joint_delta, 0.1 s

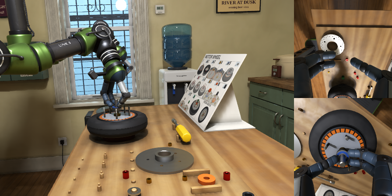R joints -40 6 98 -41 -103 -96, 444 -11 112, 0 0 -100, -58 81 0, 19, tips 0 -18 129, 12 18 131, -12 18 131. L joints 27 -6 121 20 -80 152, 443 361 168, 0 0 -100, 100 -7 0, 30, tips 0 24 129, 12 -23 131, -12 -23 131. Torso joints 777. Base. Camera 486 -800 284, 7 98 -18, 100 -8 -4

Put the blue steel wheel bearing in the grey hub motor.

R500496485503514513485t500504498i500498499m500498499 L500500500500500500501t500500500i500500500m500500500 B500500500
